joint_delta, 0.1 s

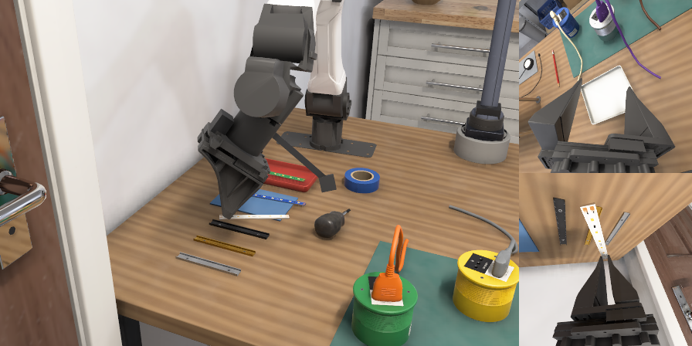R joints 2 19 97 43 121 61, 481 -343 854, 33 -50 -80, 89 44 9, 9. L joints -27 -56 156 38 65 115, 296 299 905, 73 -10 -67, -53 -70 -48, 75. Camera 1135 -68 1282, -84 -29 -46, -33 94 0

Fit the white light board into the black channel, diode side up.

R472480538518524590496
